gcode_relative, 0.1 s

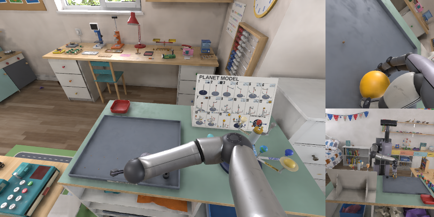R 443 20 839, 0 0 -100, 94 -34 0, 41, tips 12 12 104, 20 66 105, 5 66 105, -9 36 47. Base. Head -8 41. Camera 135 -13 1438, 75 -10 -66, -14 -99 0

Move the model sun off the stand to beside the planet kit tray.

G91 G1 X0.0 Y0.0 Z0.0 A0.0 B0.0 C0.0 S25.9
M100 (thumb) 0.0 -3.9 1.9
M100 (index) 0.0 2.1 1.0
M100 (middle) 0.1 2.1 1.0
